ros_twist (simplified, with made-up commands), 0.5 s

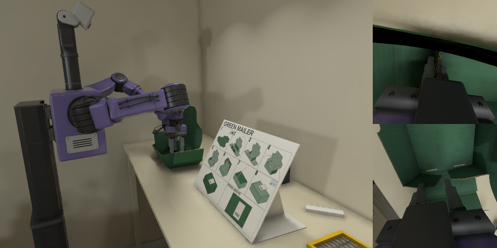R 473 -36 94, 0 0 -100, 99 -12 0, 41. L 555 190 29, 19 -2 -98, -12 -99 0, 7. Base. Camera -21 -1144 476, 44 88 -21, 89 -45 -4

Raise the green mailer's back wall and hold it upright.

right_twist: {linear: {x: 0.043, y: -0.003, z: -0.024}, angular: {x: 0.00, y: 0.00, z: 0.00}}
right_gripper: {position: 0.041}
left_twist: {linear: {x: -0.008, y: 0.003, z: 0.013}, angular: {x: 0.00, y: 0.00, z: 0.01}}
left_gripper: {position: 0.005}
cmd_vel: {linear: {x: 0.000, y: 0.000}, angular: {z: 0.000}}
